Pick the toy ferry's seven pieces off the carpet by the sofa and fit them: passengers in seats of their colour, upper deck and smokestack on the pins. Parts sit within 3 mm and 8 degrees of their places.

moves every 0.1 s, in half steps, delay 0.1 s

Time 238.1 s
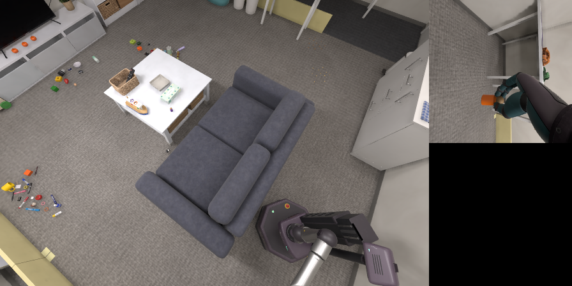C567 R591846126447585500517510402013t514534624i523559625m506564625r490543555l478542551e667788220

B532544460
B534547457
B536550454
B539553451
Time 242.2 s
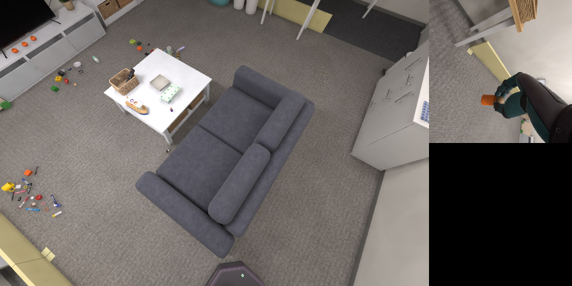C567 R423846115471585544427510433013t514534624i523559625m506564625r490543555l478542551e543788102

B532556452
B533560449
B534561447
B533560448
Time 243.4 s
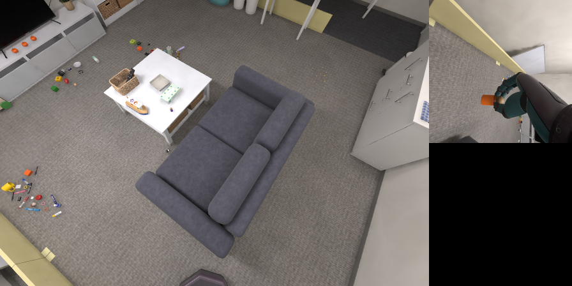C567 R374846144488585552408510462013t514534624i523559625m506564625r490543555l478542551e482788089

B506502500
B511505499
B516509498
B522512498
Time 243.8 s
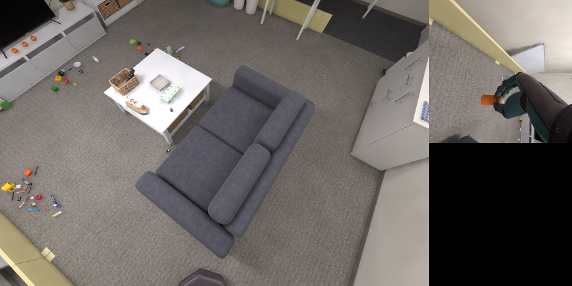C567 R373846146489585552408510463013t514534624i523559625m506564625r490543555l478542551e480788091

B527514497
B532516497
B536518496
B540521496
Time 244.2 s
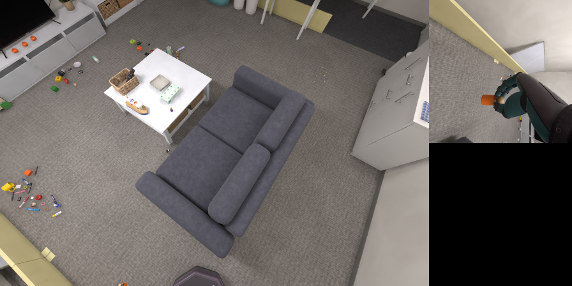C567 R361846154489585552407510464013t514534624i523559625m506564625r490543555l478542551e466788100

B544523495
B548524495
B552526494
B555528494
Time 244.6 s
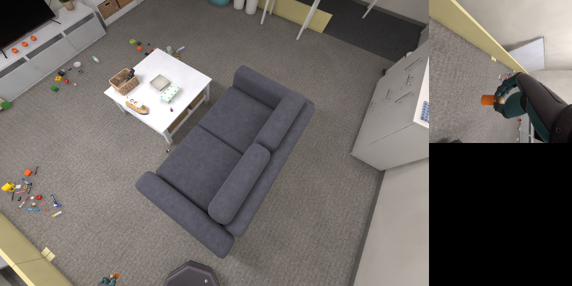C567 R347846165490585552407510465013t514534624i523559625m506564625r490543555l478542551e454788108

B558530494
B561531494
B563532493
B565533493
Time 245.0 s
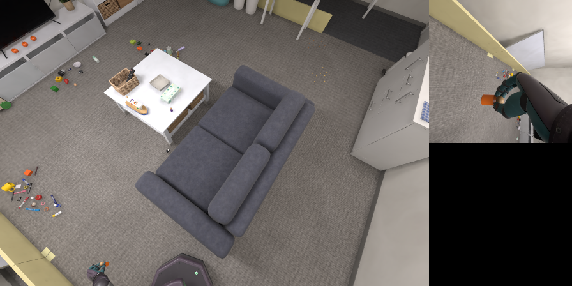C567 R327846182491585552406510466013t514534624i523559625m506564625r490543555l478542551e432788123

B567534493
B569534493
B570535492
B570535492
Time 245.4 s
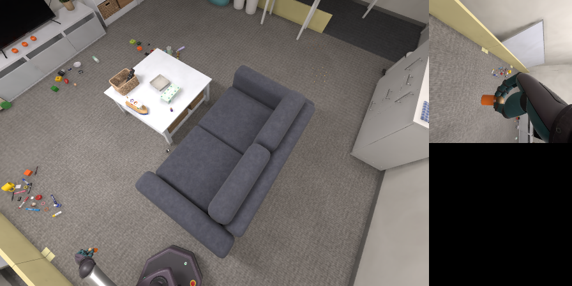C567 R303846202492585552406510468013t514534624i523559625m506564625r490543555l478542551e407788141

B570536492
B570536493
B570535493
B569535493
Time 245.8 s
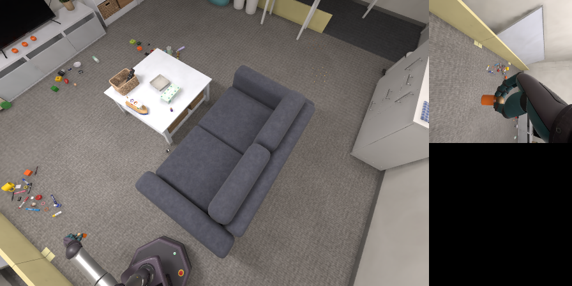C567 R279846224493585552405510470013t514534624i523559625m506564625r490543555l478542551e381788161

B568534493
B566534493
B564532493
B561531493
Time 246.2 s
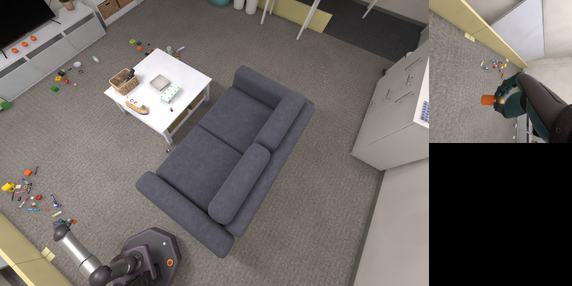C567 R253846248494585553404510473013t514534624i523559625m506564625r490543555l478542551e351788185

B559530494
B556528494
B553527494
B549525495
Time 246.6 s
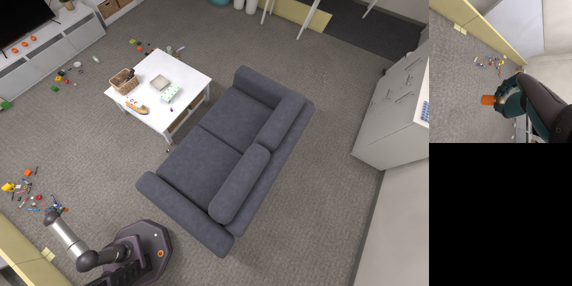C567 R236846265495585553404510474013t514534624i523559625m506564625r490543555l478542551e336788198

B545523495
B541520496
B536518496
B532517497
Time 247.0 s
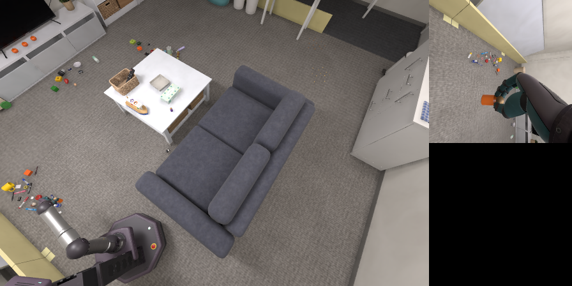C567 R221846280496585553404510475013t514534624i523559625m506564625r490543555l478542551e320788211

B527515497
B523512497
B518509498
B513506499
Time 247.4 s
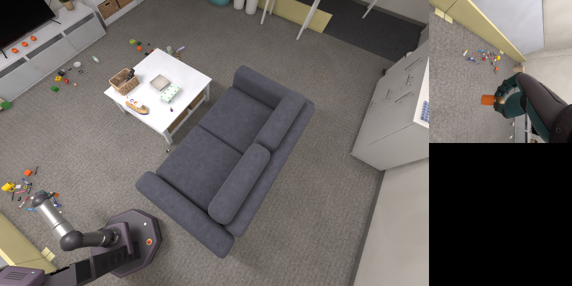C567 R211846289496585553403510476013t514534624i523559625m506564625r490543555l478542551e310788220

B507504500
hold
hold
hold
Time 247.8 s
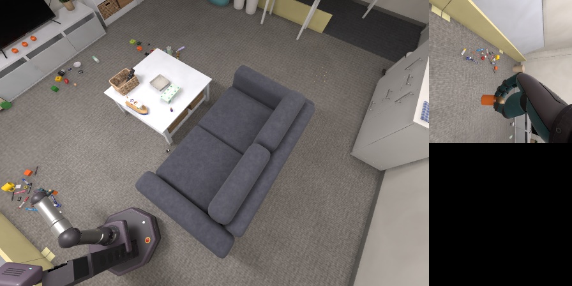C567 R208846292496585553403510476013t514534624i523559625m506564625r490543555l478542551e307788222

hold
hold
B504502500
B513506498
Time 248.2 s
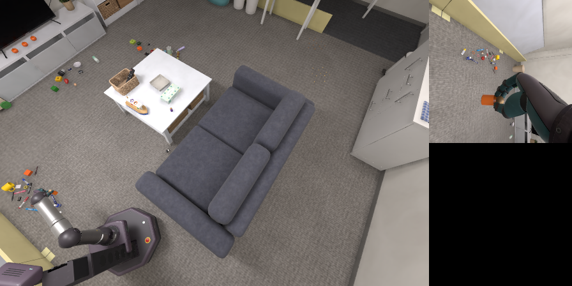C567 R208846292496585553403510476013t514534624i523559625m506564625r490543555l478542551e307788223

B525511497
Ri499498499m501493497 B537516495
B547521494
B555525493
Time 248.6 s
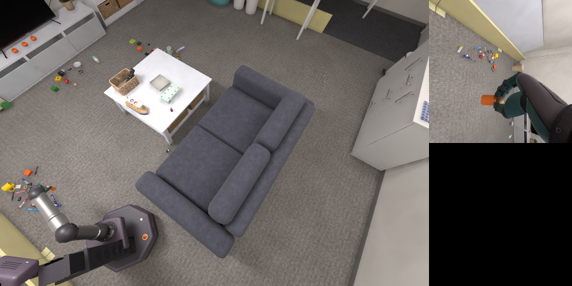C567 R201846301497585553403510477013t514534624i523559625m506564625r490543555l478542551e300788229

B560527493
B562527492
B561527492
B558525492
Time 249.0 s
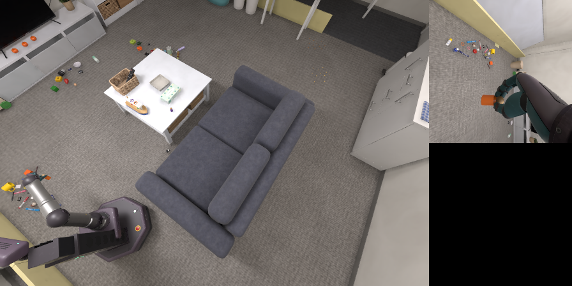C567 R183846323498585553403510480013t514533624i523559625m507564625r490543555l478542551e282788248

B552523493
B545520494
B535516496
B524511497
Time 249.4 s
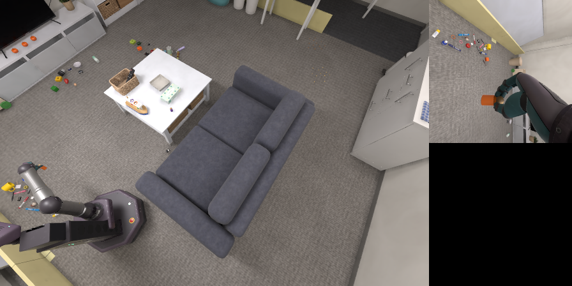C567 R169846341499585553402510481013t514533624i523559625m507564625r490543555l478542551e266788265

B511505498
B506501496
B511499490
B522500482
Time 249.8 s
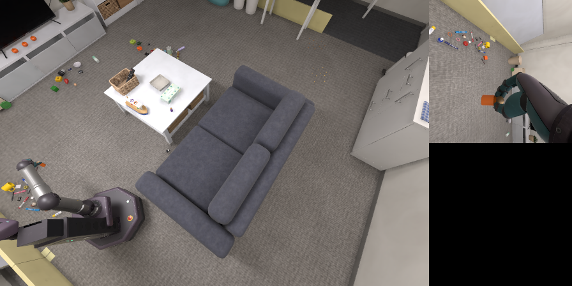C567 R167846346499585553402510482013t514533624i523559625m507564625r490543555l478542551e261788270

B534500473
B543500465
Rt501509497i500499500 B552499457
B558498451
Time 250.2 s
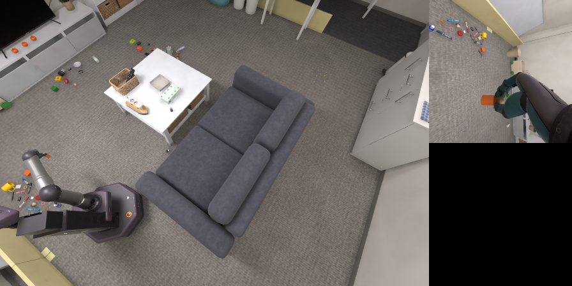C567 R170846368504585553401510491013t514533624i523559625m507564625r490543555l478542551e258788282

B564498447
B568498443
B572497441
B573497440
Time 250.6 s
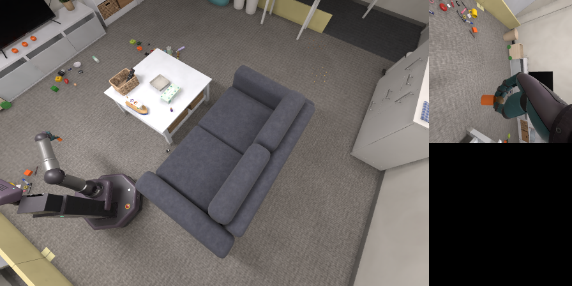C567 R182846407512585552401510506013t515533624i523559625m507564625r490543555l478542551e256788308

B572497440
B569497441
B566497445
B561498450
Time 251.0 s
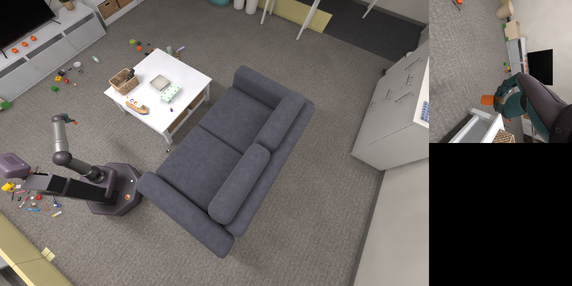C567 R202846447520585549403510523013t515533624i523559625m507564625r490543555l478542551e258788337

B554499455
B546499461
B537500469
B527500477
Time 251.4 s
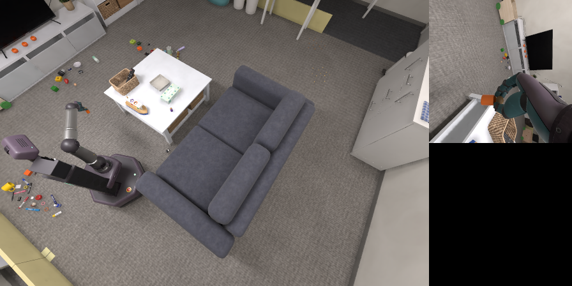C567 R221846474526585546407510535013t515533624i523559625m507564625r490543555l478542551e263788360

B517500486
hold
hold
hold
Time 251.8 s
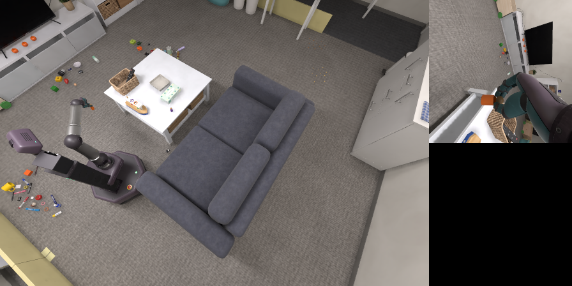C567 R227846481528585545408510538013t515533624i523559625m507564625r490543555l478542551e266788367

hold
hold
hold
R532504525508508502500
R564512550515514507500
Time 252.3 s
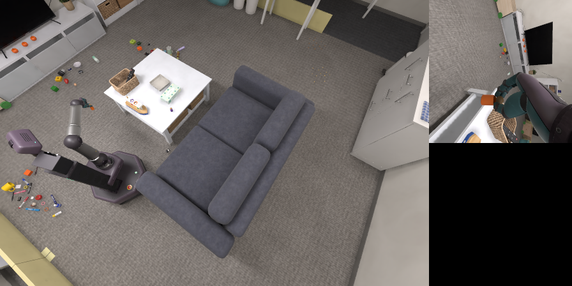C567 R227846481528585545408510538013t515533624i523559625m507564625r490543555l478542551e266788367

R597518572520520509500
R610520577524522510500
R619520575527524508500
R624520571527524507500t501510497m499492496
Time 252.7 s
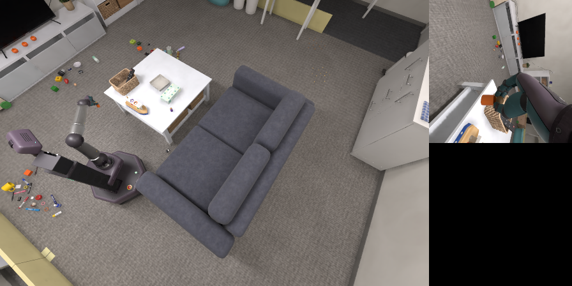C567 R239848491529582550412503546013t515533624i523559625m507564625r490543555l478542551e268788370

R626522565525524506500t501511497i500498499m499491496
R628522559526522504500t501513496i500497499
R632522554526522504500m499491497
R634522547525522502500t500511497i500498500m499492497
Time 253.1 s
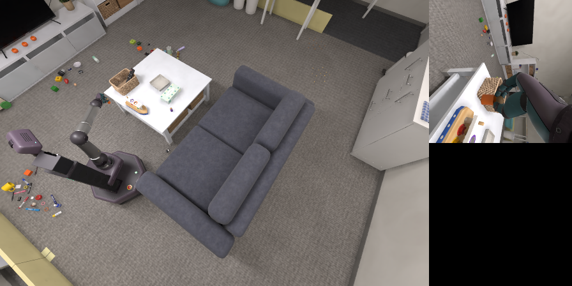C567 R262852505534574558419490558012t515534624i523559625m506563625r490543555l478542551e276789377

R636522541525522500500t500509498i500499500
R635522536525522500500m500493497
R637522531525520500500
R637524524523520499500t500510497
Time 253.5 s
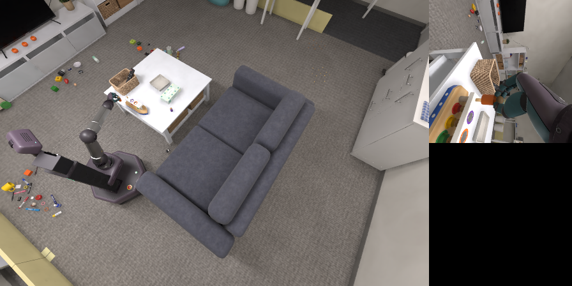C567 R284856512541566563427481566013t515534625i524559625m506564625r490543555l478542551e293794381

R624534518521518498500t500509497
R603546512518516497500
R567554507511510497500
R535550503
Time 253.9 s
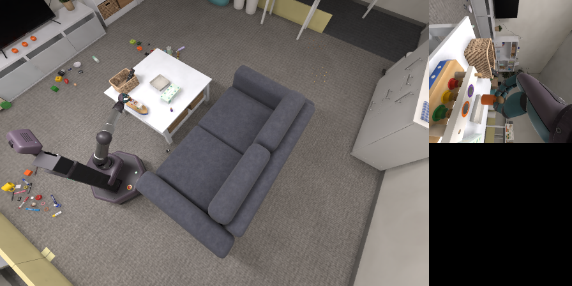C567 R303861515547559566433475570013t515534624i524559625m506564625r490543555l478542551e310802382

R512534502
R504518499503500499500
hold
hold
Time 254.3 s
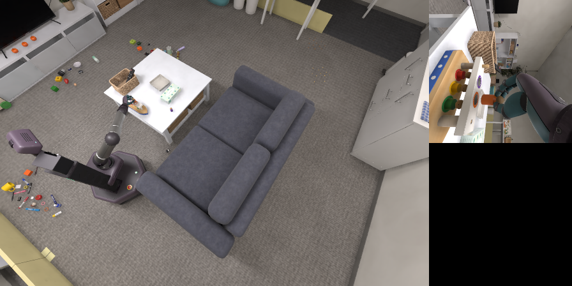C567 R308868516549557566435473571013t515534624i524559625m506564625r490543555l478542551e318809383

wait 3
R499498497
hold
Rt499509497
hold
hold
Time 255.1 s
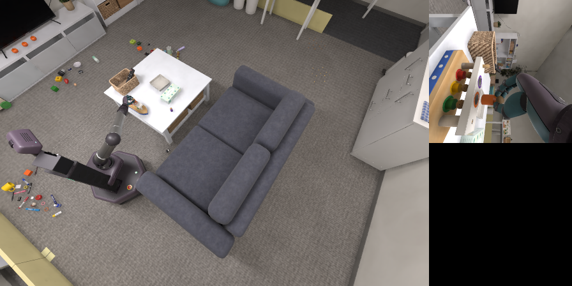C567 R308868516549556567434473571013t515534624i524559625m506564625r490543555l478542551e319809383

R498502499496500499500
R498506499492500499500
R498506499490500499500
R498508499492500499500
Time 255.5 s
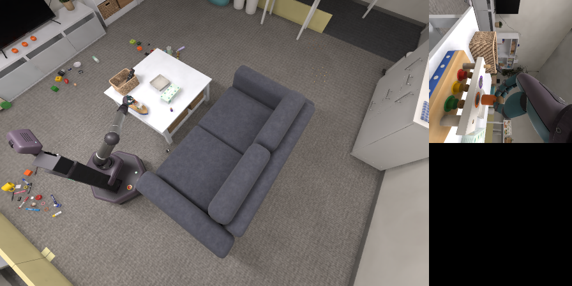C567 R307869516549558565434475571013t515534624i524559625m506564625r490543555l478542551e317808383

R498508499494500500500
R499510497
R501512498
R501512498
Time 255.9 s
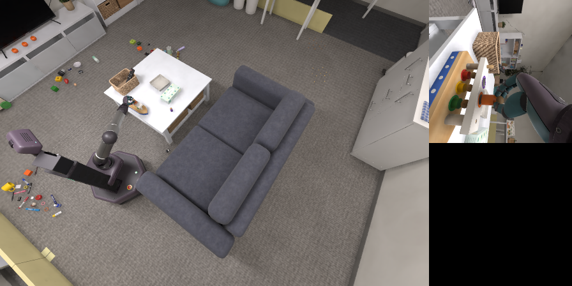C567 R307870516549560563434478572013t515534624i524559625m506564625r490543555l478542551e314806385

R501512498
R498510499
R498510499
R501514498i499498499
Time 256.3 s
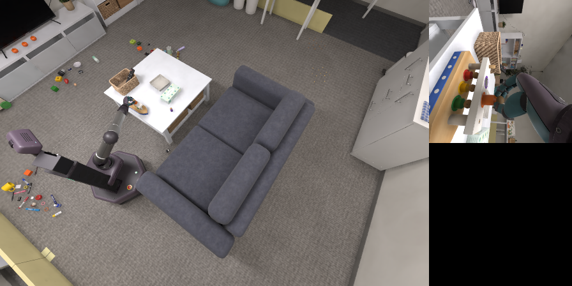C567 R307872516549560563434478572013t515534624i524559625m506564625r490543555l478542551e315807385

R501512498t499508498
R501510498
R501508498
Ri500499500
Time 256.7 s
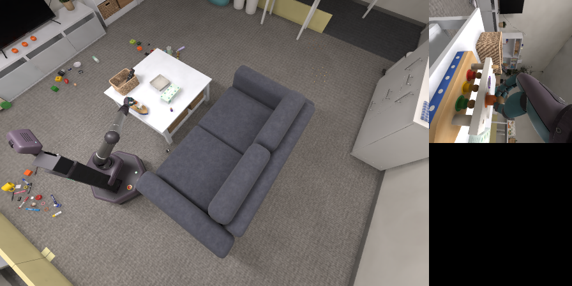C567 R307875516549560563434478572013t514533624i523559625m506564624r490543555l478542551e316808386

hold
R498500499
hold
hold
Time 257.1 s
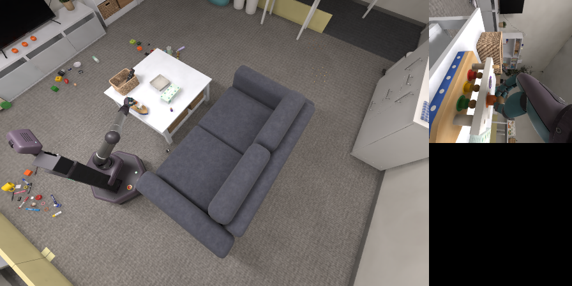C567 R307875516549560563434478572013t514533624i523559625m506564625r490543555l478542551e317809386

R501500498t500507498m500495498
Rt500502500m500498500
Rt500499500i500501500m500501500
Rt500497500i500504500m500503500
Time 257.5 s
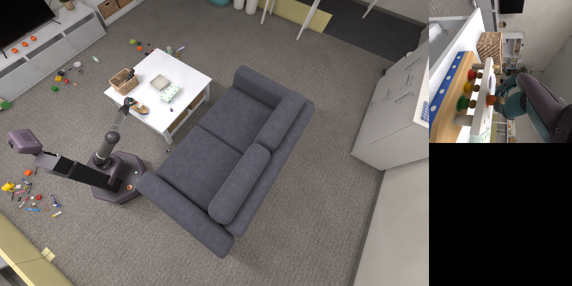C567 R307875516549560563434478572014t514533625i523559625m506564625r490543555l478542551e317809386

Rt500495500i500506500m500505500
Rt501492500i500508500m500507500r500498504l500498504
Rt501495500m500504500l500499503
Rm501499500r500498507l501498506
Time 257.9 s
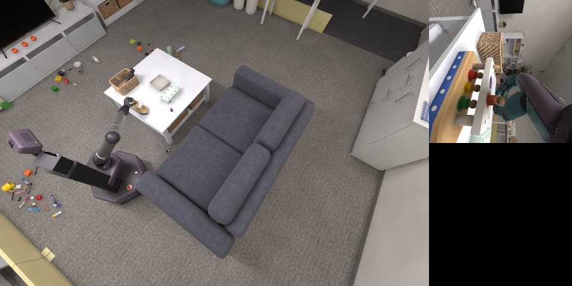C567 R307875516549560563434478572028t515526625i523567625m506571625r490541559l478540554e317809386

R499496497t500495500i500506500m501502500r500500504
R495488494t500493500i500507500m500504500r500500502l500500503
R490476486r500500502l500500502
R484458478r500500502
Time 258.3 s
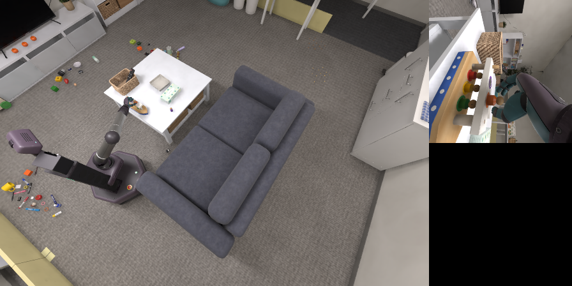C567 R307874515549560563434478572039t515520624i523574625m506574625r490541563l478540558e316808385

R477446472
R474434469r500500502l501500501
R474434469
R481450475r500499501
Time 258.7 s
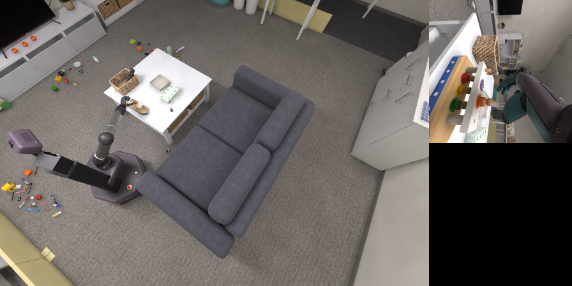C567 R303866511549560563434478572041t515519624i523575625m506575625r490541565l479539559e310802381

Rr500499501
hold
hold
hold
R532500510496510501500
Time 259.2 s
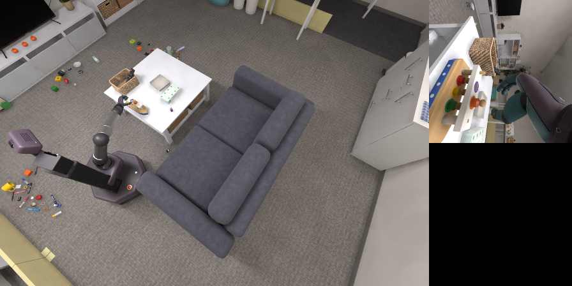C567 R302861509549560563434478572041t515519624i523575625m506575625r490540566l479539559e304798377

R569504522491520503500
R602506530486528506500
R616506530485530508500
R626504527485532508500
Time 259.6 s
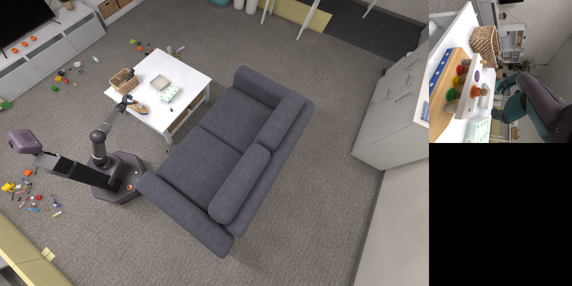C567 R313863512554565554443481580041t515519624i523575625m506575625r490540566l479539559e298796381

R631504523485532508500
R635504517485534508500
R637506512485534508500
R636508507485534508500
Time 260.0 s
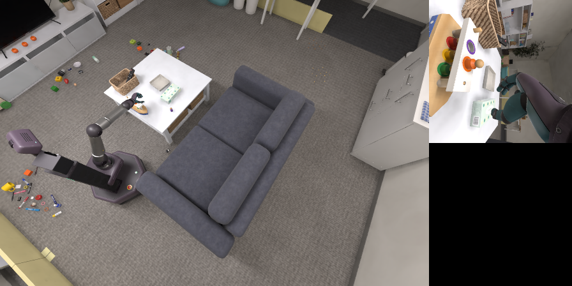C567 R334864516559572538459486590041t515519624i523575625m506575625r490540566l479539559e289796393

R637510504485532508500
R639512498485532508500
R638514493487532508500
R638516489487530508500
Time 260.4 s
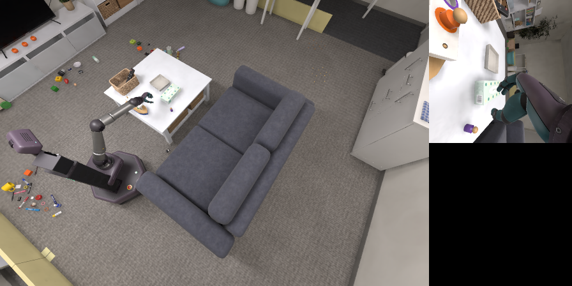C567 R357866516560577520477493597041t515519624i523575625m506575625r490540566l479539559e288802406

R634522488487528508500
R619540487489524507500
R598562489492518504500
R569574493497510503500
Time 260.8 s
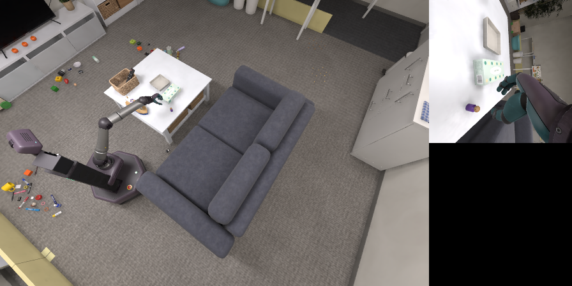C567 R380873513558582504494500600041t515519624i523575625m506575625r490540566l479539559e297815419

R545570495
R524548497
R511524499
hold
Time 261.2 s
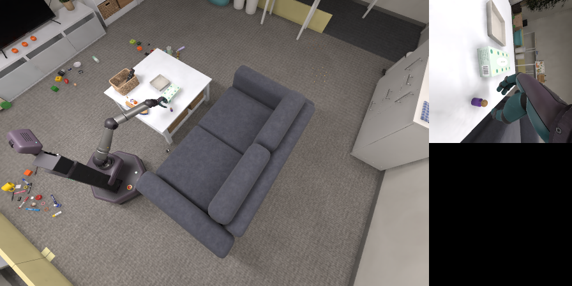C567 R386882513557582502496500600041t515519624i523575625m506575625r490540566l479539559e302820421

hold
hold
R509520499t500504500i500496500m500496500
R520542498
R532562498i501500500m500499500
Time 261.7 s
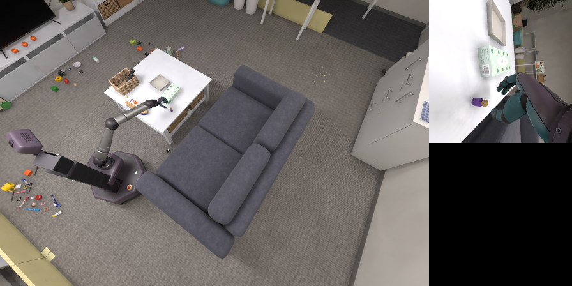C567 R387883513557582502496500600040t515519624i523574625m506574625r490540566l479539559e302820421

R537566497t501508499i500498500m500498500r500500498l500500499
R532558498t500503499i500499500m500499500r500501500l500499500
R525544500t501507498i499496499m500496499r500501498l500500499
R515526498t500497500i500500501m501500500r500500501l500500501
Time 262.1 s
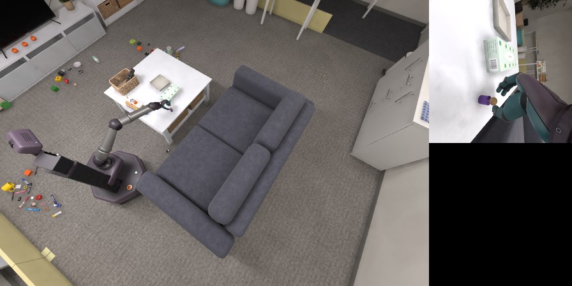C567 R392894513557582502496500600029t515526624i524571625m506571625r490540565l479539559e308826422

Rt500496501i500500501
hold
Rt500503501i500494500m500496501
hold
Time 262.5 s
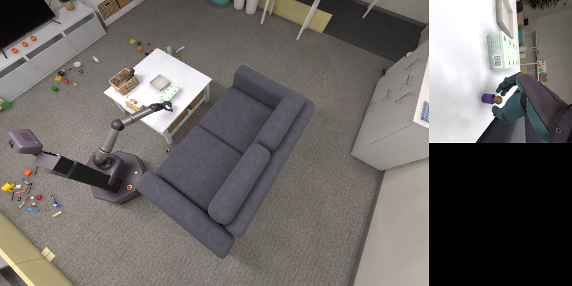C567 R394897513557582502496500600032t515524624i523571626m507571625r490540566l479539560e310828423

Rt500505500i500493500m500495500
Rt500505500i500494500m500494500
Rt500505500i500494500m500494500
Ri500493500m500495500
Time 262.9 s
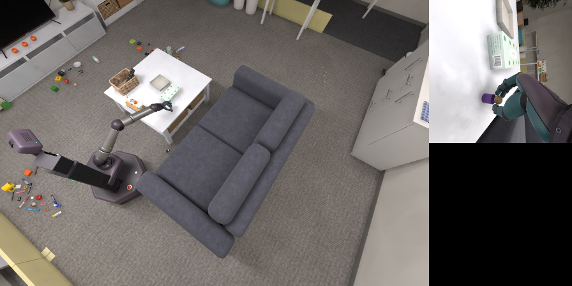C567 R394897513557582502496500600020t515529625i523563626m507565625r490540566l479539560e310828423

Rt500501499i500497499m500499499
Rt500507498i500497498m500497498r500500499l500500499
Rt501513496i499496498m499495498r500500497l500500497
Rt501512497l501500497
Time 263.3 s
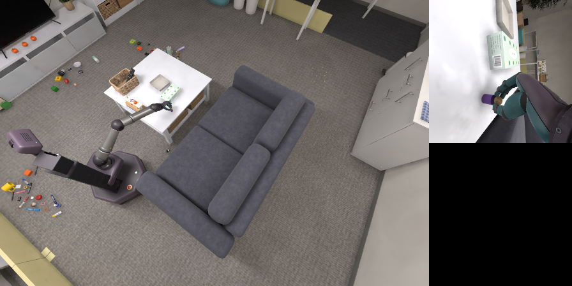C567 R394897513557582502496500600016t515530624i524559626m507562625r490540566l479539560e310828423

Rt501510497r500500497
Ri499494498m500495498r500500497l501501497
hold
Rt501510497r500500497
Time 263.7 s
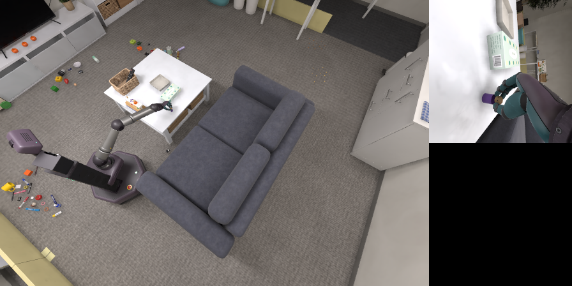C567 R394897513557582502496500600014t515532624i524560626m506562626r490540562l479539556e310828423

Rr500500497l500500498
hold
Rr500501497l500500498
R494486498501500498500
